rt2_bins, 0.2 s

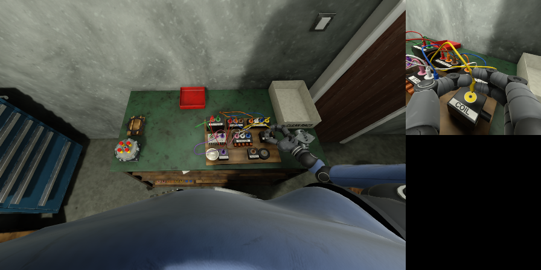R 585 -400 934, 84 48 -25, 51 -86 4, 0, tips 0 -13 158, 15 6 160, -15 12 161. Base. Head 0 62. Camera 118 -10 1738, 47 1 -88, 0 -100 -1

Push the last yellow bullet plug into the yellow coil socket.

0 128 128 126 128 133 127 255 128 128 128 128 128 128 128 128 128 128 128 128 128 128
